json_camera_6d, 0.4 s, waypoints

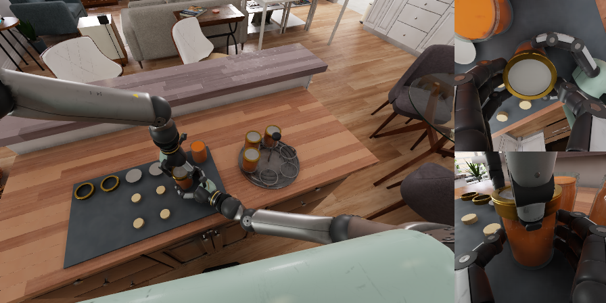R -174 113 769, -82 -37 44, 57 -66 49, 64, tips 0 -41 145, 23 41 147, 0 41 147, -23 40 146. L -182 79 721, 0 60 80, 93 30 -22, 66, tips 0 41 145, 23 -39 147, 0 -42 147, -23 -31 146. Base. Camera 739, 0 -59 -80
{"right": {"position": [-0.174, 0.113, 0.769], "rotation": [-0.107, -0.652, -0.750, 0.568, -0.659, 0.492], "gripper": 0.064, "thumb": [0.000, -0.041, 0.145], "index": [0.023, 0.041, 0.147], "middle": [0.000, 0.041, 0.147], "ring": [-0.023, 0.040, 0.146]}, "left": {"position": [-0.182, 0.079, 0.721], "rotation": [0.370, -0.743, 0.558, 0.929, 0.296, -0.221], "gripper": 0.066, "thumb": [0.000, 0.041, 0.145], "index": [0.023, -0.039, 0.147], "middle": [0.000, -0.042, 0.147], "ring": [-0.023, -0.031, 0.146]}, "base": [0.000, 0.000, 0.000]}

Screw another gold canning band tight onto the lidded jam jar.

{"right": {"position": [-0.175, 0.115, 0.767], "rotation": [-0.107, -0.647, -0.755, 0.565, -0.664, 0.490], "gripper": 0.068, "thumb": [0.000, -0.044, 0.145], "index": [0.023, 0.044, 0.147], "middle": [0.000, 0.043, 0.146], "ring": [-0.023, 0.043, 0.146]}, "left": {"position": [-0.181, 0.077, 0.722], "rotation": [0.352, -0.753, 0.556, 0.936, 0.283, -0.210], "gripper": 0.070, "thumb": [0.000, 0.044, 0.145], "index": [0.023, -0.042, 0.147], "middle": [0.000, -0.045, 0.146], "ring": [-0.023, -0.035, 0.146]}, "base": [0.000, 0.000, 0.000]}
